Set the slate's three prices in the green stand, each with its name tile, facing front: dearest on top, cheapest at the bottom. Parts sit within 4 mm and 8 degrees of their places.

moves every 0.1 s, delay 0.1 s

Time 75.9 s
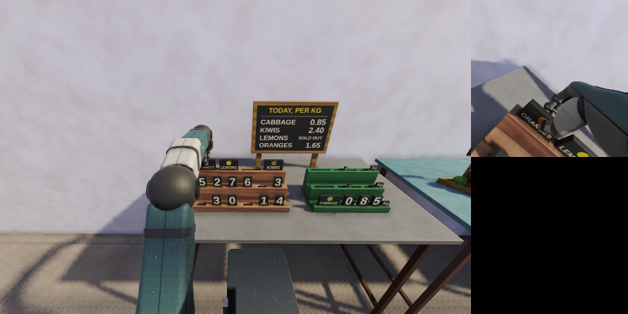C528 R461609444499599511500489599009t515532625i524556626m507556626e467556322 E410528

Rt501513496i498494497m499496497
Rt502518494i498492497m499494496
Rm500494497
hold
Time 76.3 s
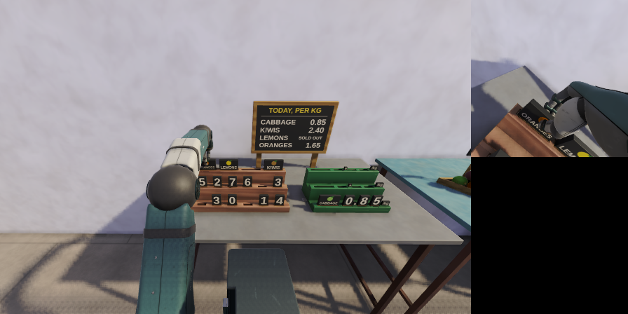C528 R461610444499599511500489599007t515534624i524555625m506556625e467556322 E410528

hold
R500490500t501515495
R501479499
R505473495
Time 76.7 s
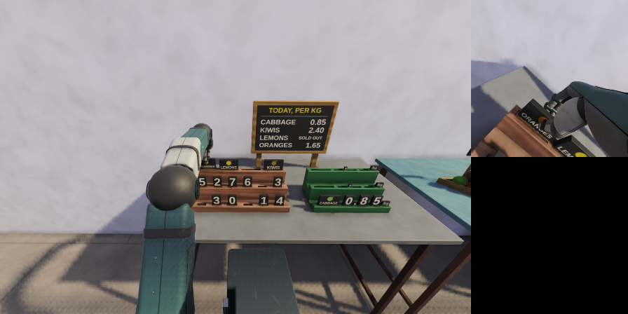C528 R461607444499599511500489599007t515534624i524555625m507556625e467556322 E410528

R511472489499500499500
R521478479498500497500
R530487472498500496500
R531497470499500495500
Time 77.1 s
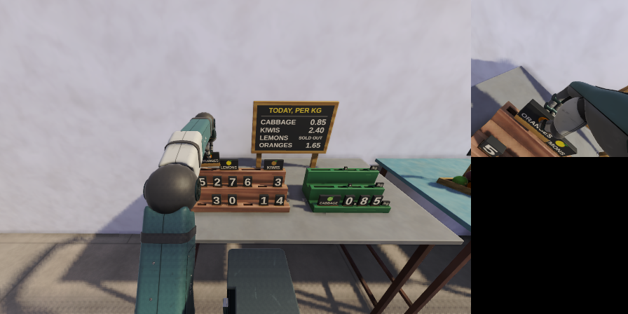C528 R468597438502600509500491600007t515534624i524555625m507556625e468553317 E410528

R528504474499500496500
R521508481498500497500
R514508488498500498500
R508506494
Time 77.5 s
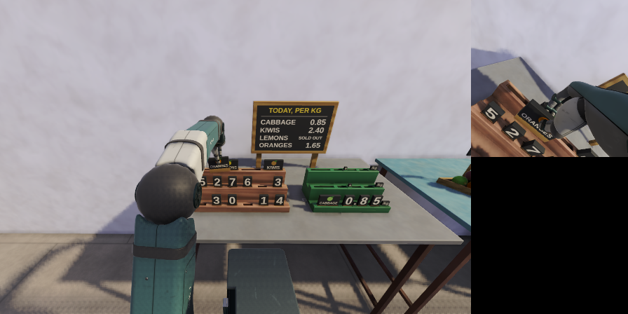C528 R479599428507599508499492600007t515534624i524555625m507556625e471547307 E410528

R503502498
hold
hold
B498500500
B492500500
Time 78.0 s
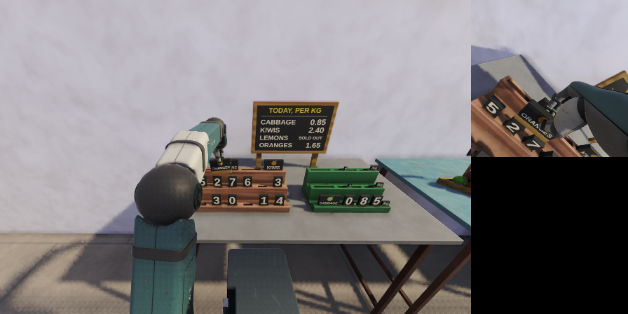C528 R480600427508599507500493600007t515534624i524555625m507556625e471547306 E410528

B484500500
B476500500
B468500499
B460500499
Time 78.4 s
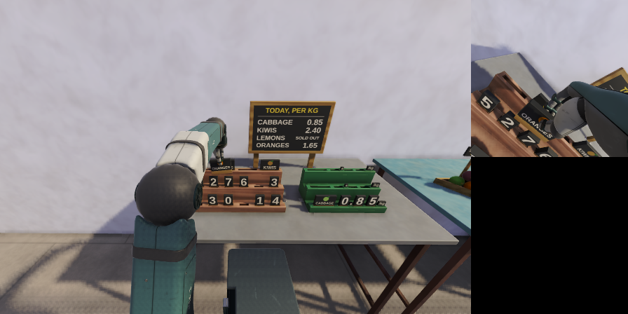C528 R480600427508599507500493600007t515534624i524555625m507556625e472547306 E410528

B453500499
B447500499
B442500499
B437500499
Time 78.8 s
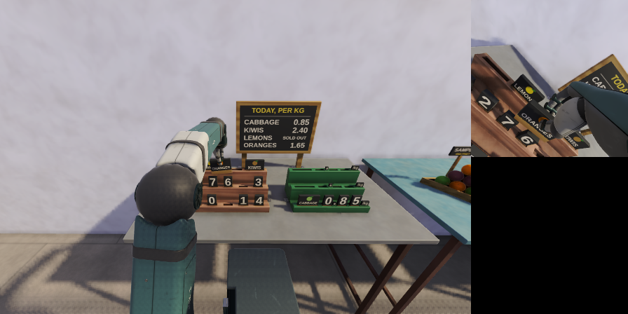C528 R480600427508599507500493600007t515534624i524555625m507556625e472547306 E410528

B434500499
B432500498
B430500498
B430500499
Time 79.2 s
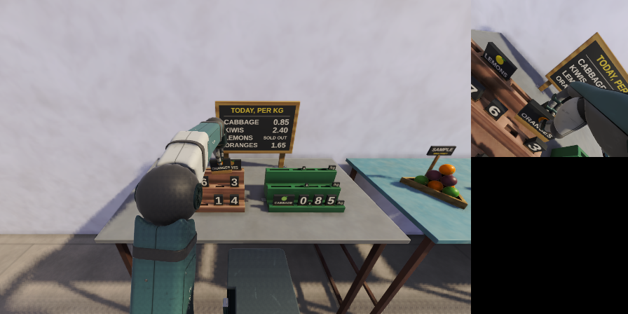C528 R480600427508599507500493600007t515534624i524555625m507556625e471547306 E410528

B431500499
B432500499
B435500498
B439500499
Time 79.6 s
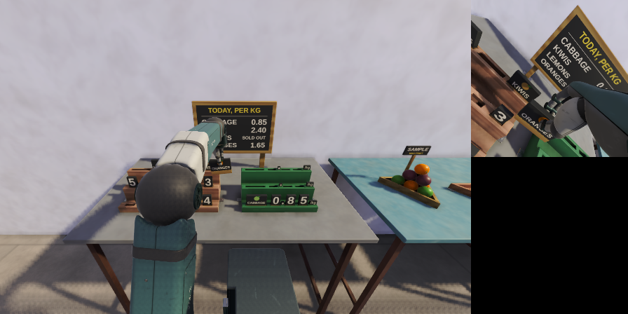C528 R480600427508599507500493600007t515534624i524555625m507556625e471547306 E410528

B444500499
B449500499
B456500499
B463500499
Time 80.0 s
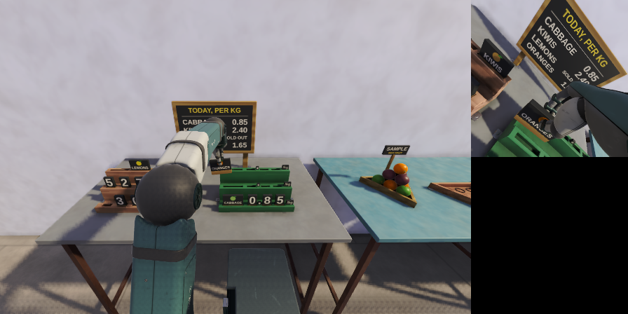C528 R480600427508599507500493600007t515534624i524555625m507556625e471547306 E410528

B470500499
B478500500
B486500500
hold
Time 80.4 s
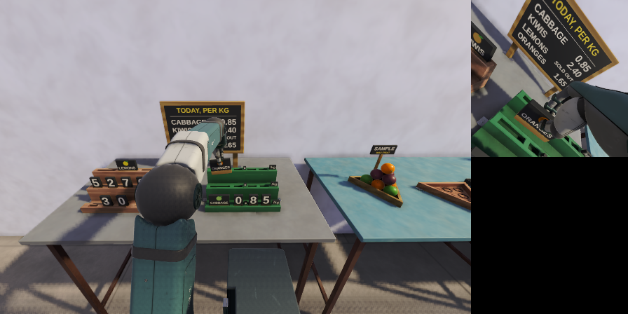C528 R480600427508599507500493600007t515534624i524555625m507556625e471547306 E410528

hold
hold
hold
hold
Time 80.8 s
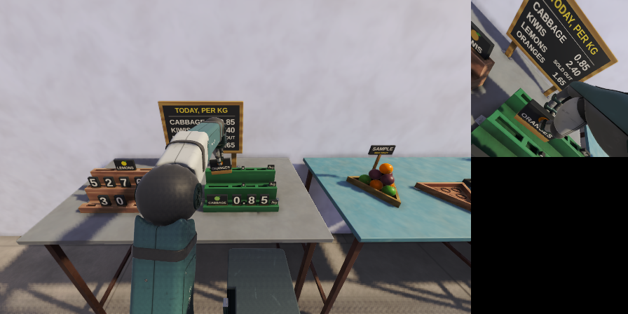C528 R480600427508599507500493600007t515534624i524555625m507556625e472547306 E410528

R495510501
R490520502499499501500
R490528503
R493532502
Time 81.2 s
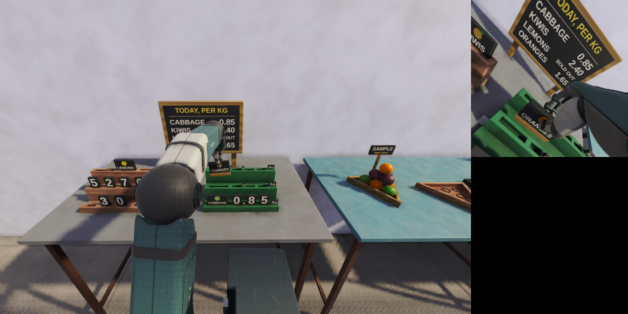C528 R478604427507600506499494600007t515534624i524555625m507556625e471547307 E410528

R496528500500499500500
R498521500
R499515500
R500511500
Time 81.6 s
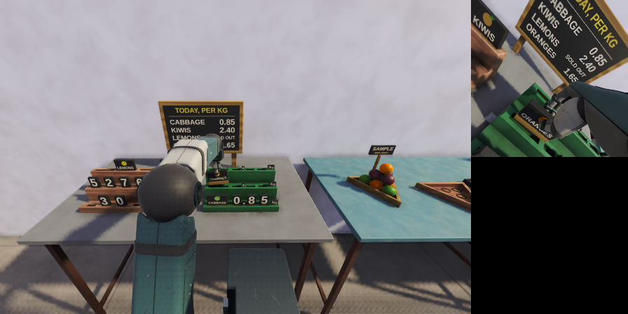C528 R476616428507600506498494600007t515534624i524555625m507556625e471548309 E410528

R500506500
R499503500
R497502500500500501500
R495501499
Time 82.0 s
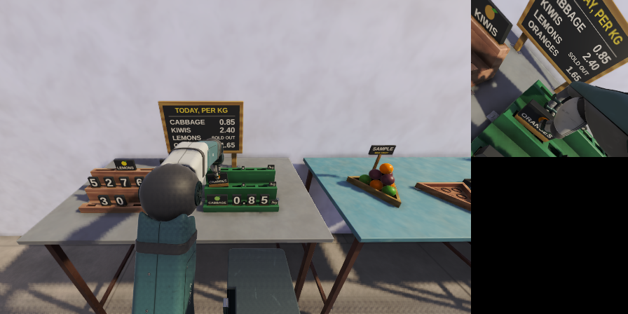C528 R476619428507600506498494600007t515534624i524555625m507556625e471548310 E410528

R496502499
R499504500
R503508500t503516495
R505510499
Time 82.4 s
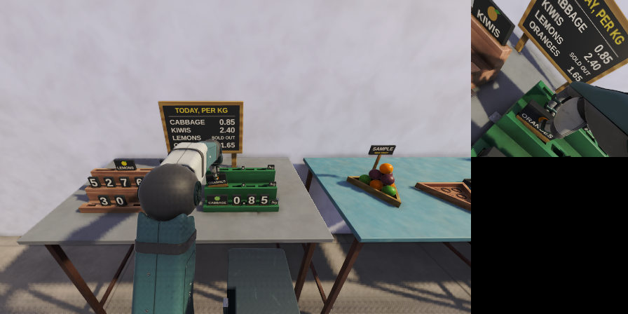C528 R474620428506600506498494600007t515534624i524555625m507556625e470548310 E410528

R504507499500500500500
hold
hold
hold
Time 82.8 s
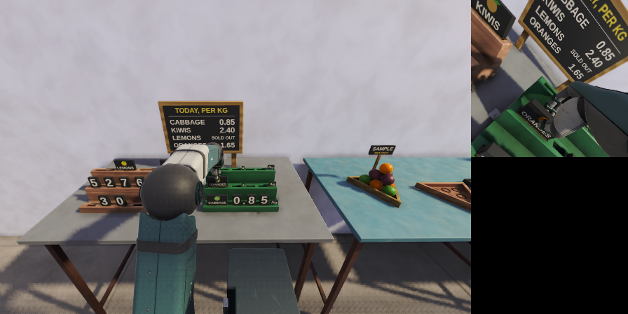C528 R476623427507600506498494600007t515534624i524555625m507556625e471549311 E410528

R500500500t501508498i499496499m499497499
R500499500t500499500i500499500m500499500
Rt500498500i500502500m500502500
R500499500t500496500i500504500m501504500
R500496500t500491500i500514500m500512500
R500491500t500490500i500514500m500513500
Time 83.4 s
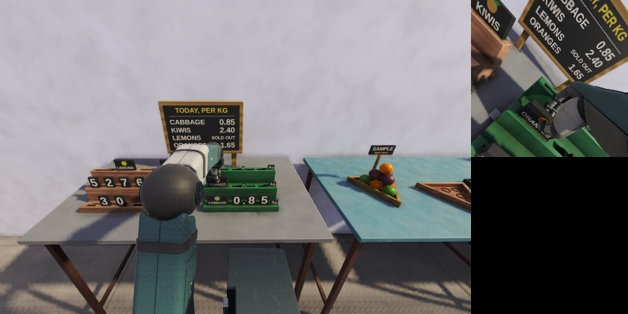C528 R476623427507600506498494600012t515531624i524557626m507558625e471549311 E410528

R501484500t500494500i500510500m499509500
R500478498i500503500
R494477491501500501500t500501500
R486479481
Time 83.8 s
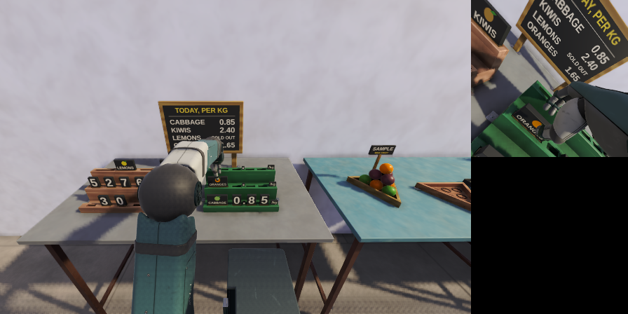C528 R476616427507600506498494600032t515523624i524570626m506570625e471548309 E410528

R479491470501500503500
R475505464502500504500
R477516467502500503500
R482523474501500503500
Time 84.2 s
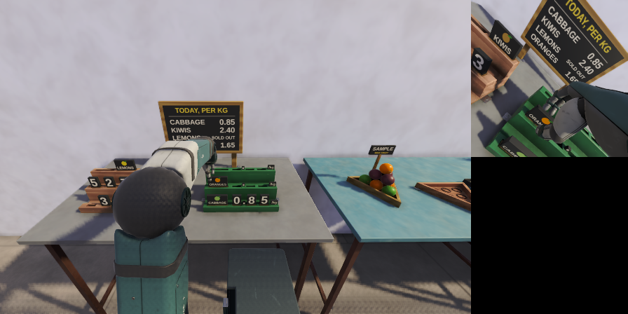C528 R468613416503600509499491600031t515524624i524570626m506570625e468542296 E410528

R488524485
R493519493500500501500
R497510498
R499503499
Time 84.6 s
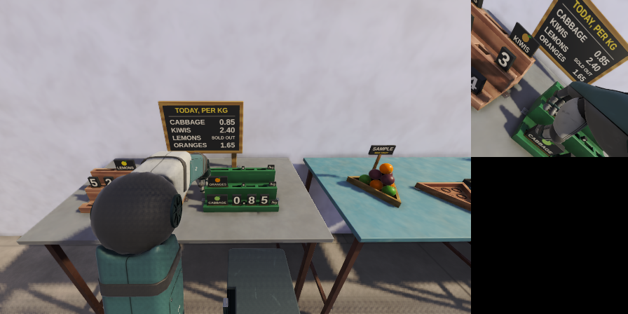C528 R462622408500599510499490599031t515524624i524570626m506570625e468541292 E410528

R500501500
hold
hold
hold
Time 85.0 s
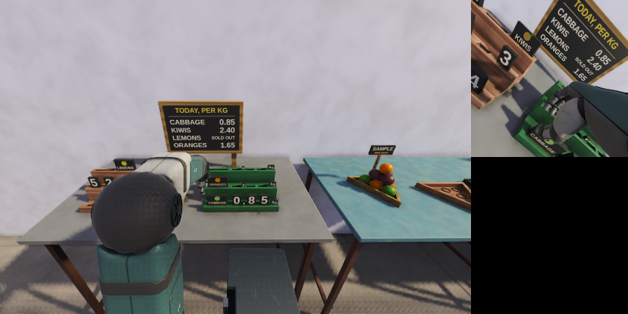C528 R462623408500599510499490599031t515524624i524570626m506570625e467541292 E410528

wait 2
B503500500
B512500500
B526500500
B539500500
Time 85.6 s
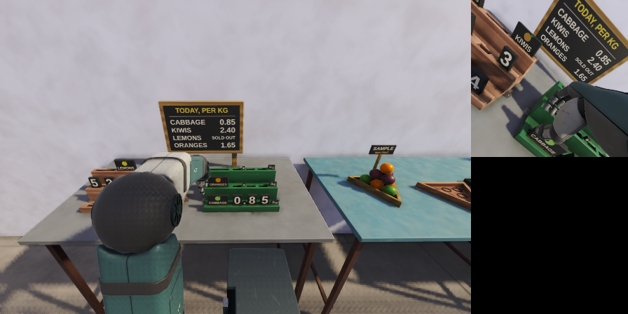C528 R462623408499599510499490599031t515524624i524570626m506570625e467541292 E410528

B549500501
B556500501
B560500501
B561500501
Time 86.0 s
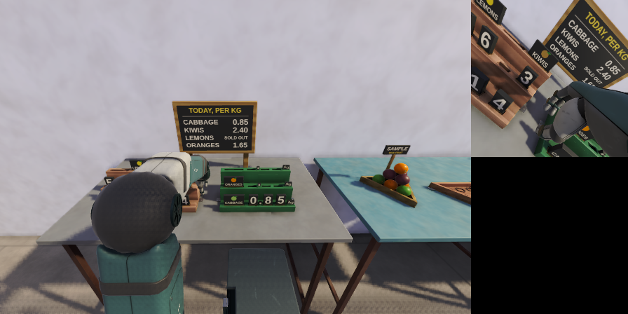C528 R462623408500599510499490599031t515524624i524570626m506570625e467541292 E410528

B559500501
B554500501
B546500501
B535500501
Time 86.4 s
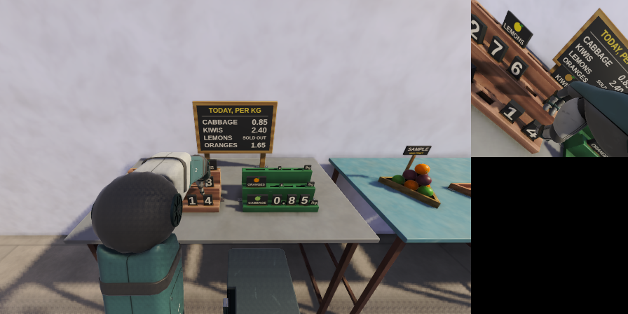C528 R462623408500599510499490599031t515524624i524570626m506570625e468541292 E410528

B522500500
hold
hold
hold
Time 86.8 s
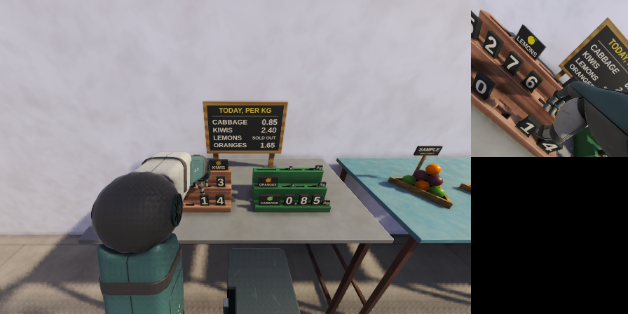C528 R463623408500599510499490599031t515524624i524570626m506570625e468541292 E410528

hold
hold
hold
R499513502t500505500i500494500m500495500
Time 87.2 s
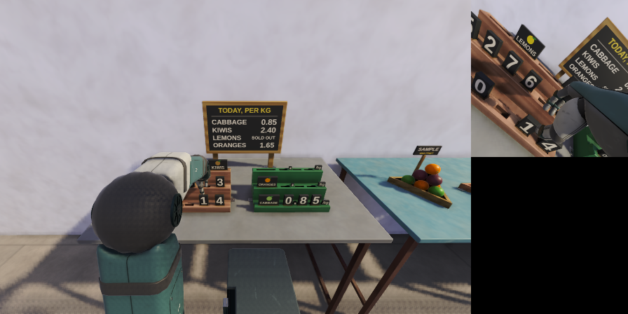C528 R462623408500599510499490599031t515524624i524570626m506570625e468541292 E410528

R497525504500500501500
R497528504t500505500i500493500m500495500
R498524503t500504500i500493499m500495500
R499517502t500504500i500493499m500495500
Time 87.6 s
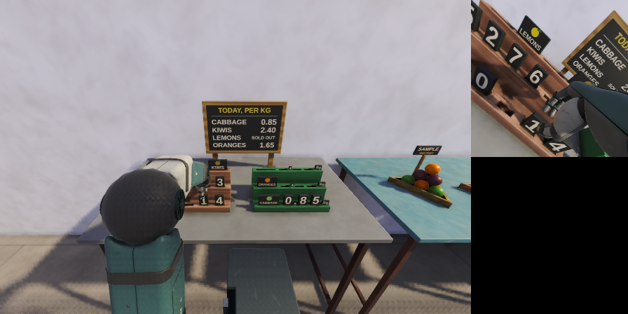C528 R461631409499599510499490599022t515528624i524564626m506565625e467542296 E410528

R499510501t500504500i500494500m500495500
R500504500t500504500i500495500m500495500
R500501500t500504500i500495500m500495500
Rt500499500i499499500m500495500
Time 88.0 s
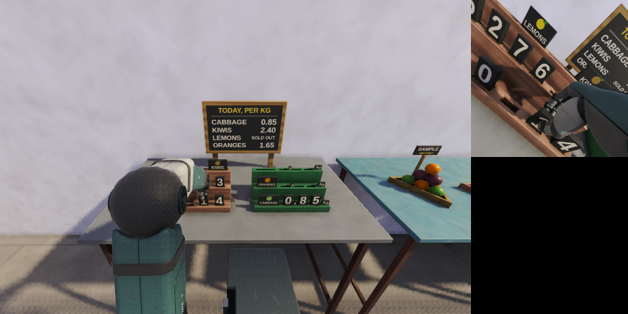C528 R461636410499599510499490599011t515532624i524557626m506559625e467543299 E410528

Rt500499500m500495500
Rt500507498i499496499m500498499
Rt501515496i499493498m500497498
Rt502519494i499491497m500495496
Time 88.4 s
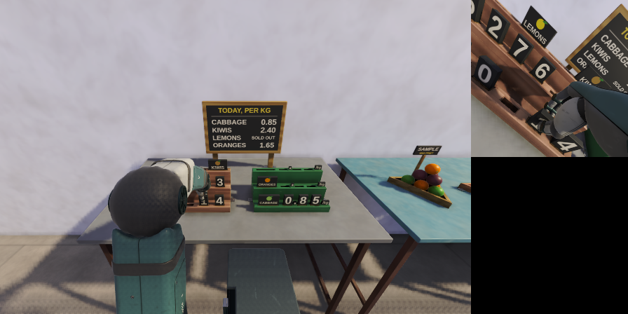C528 R461636410499599510499490599009t515531625i524556626m506555626e467543299 E410528

hold
Ri498490496m499493496
hold
R500498500
